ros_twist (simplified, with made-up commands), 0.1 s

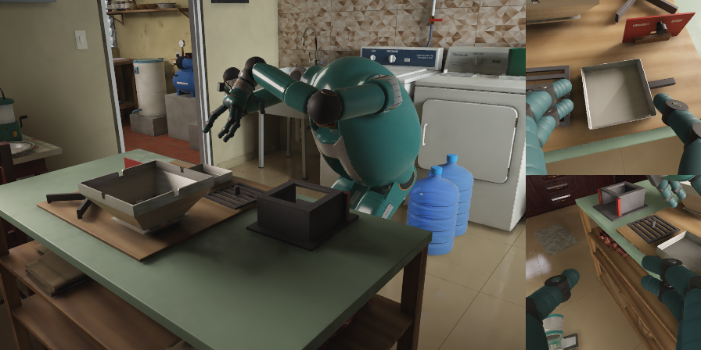R 416 -70 176, 16 89 -42, 98 -18 -1, 64, tips 0 -44 145, 12 37 147, -12 37 147. L 608 70 162, 66 6 -75, 12 -99 2, 85, tips 0 51 147, 12 -51 148, -12 -51 148. Base. Camera 1122 1307 489, -45 -83 -33, -87 49 -3

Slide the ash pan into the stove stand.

right_twist: {linear: {x: 0.000, y: 0.000, z: 0.000}, angular: {x: 0.00, y: 0.00, z: 0.00}}
right_gripper: {position: 0.057}
right_thumb: {thumb_x: 0.000, thumb_y: -0.011, thumb_z: 0.000}
right_index: {index_x: 0.000, index_y: 0.015, index_z: 0.000}
right_middle: {middle_x: 0.000, middle_y: 0.015, middle_z: 0.000}
left_twist: {linear: {x: 0.111, y: -0.180, z: -0.096}, angular: {x: -0.02, y: 0.19, z: 0.32}}
left_gripper: {position: 0.098}
left_thumb: {thumb_x: 0.000, thumb_y: 0.005, thumb_z: -0.010}
left_index: {index_x: 0.000, index_y: 0.000, index_z: 0.000}
left_middle: {middle_x: 0.000, middle_y: 0.000, middle_z: 0.000}
cmd_vel: {linear: {x: 0.000, y: 0.000}, angular: {z: 0.00}}
